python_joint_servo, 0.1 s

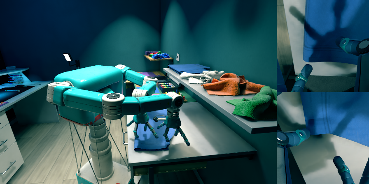R joints 90 18 -74 51 88 -87 -17, 575 -49 812, 0 0 -100, 38 92 0, 55, tips 0 -34 123, 96 0 109, 0 34 123, -96 0 109. L joints 88 4 -66 72 -102 95 162, 419 -96 827, -1 0 -100, 17 98 0, 55, tips 0 34 123, 96 0 109, 0 -34 123, -96 0 108. Torso joints 335. Base. Camera 720 -696 1298, -43 84 -33, 89 45 -3
right.servo_j([1.570, 0.312, -1.292, 0.889, 1.530, -1.511, -0.297])
right.gripper.move(0.055)
right.move_thumb(0.000, -0.034, 0.123)
right.move_index(0.096, 0.000, 0.109)
right.move_middle(0.000, 0.034, 0.123)
right.move_ring(-0.096, 0.000, 0.109)
left.servo_j([1.542, 0.075, -1.147, 1.251, -1.773, 1.661, 2.835])
left.gripper.move(0.055)
left.move_thumb(0.000, 0.034, 0.123)
left.move_index(0.096, 0.000, 0.109)
left.move_middle(0.000, -0.034, 0.123)
left.move_ring(-0.096, 0.000, 0.108)
torso.move(0.335)
base.move(0.000, 0.000, 0.000)

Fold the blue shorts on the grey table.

right.servo_j([1.560, 0.326, -1.290, 0.928, 1.523, -1.511, -0.405])
right.move_index(0.096, 0.000, 0.108)
right.move_ring(-0.096, 0.000, 0.108)
left.servo_j([1.539, 0.058, -1.153, 1.228, -1.780, 1.652, 2.854])
left.move_ring(-0.096, 0.000, 0.109)
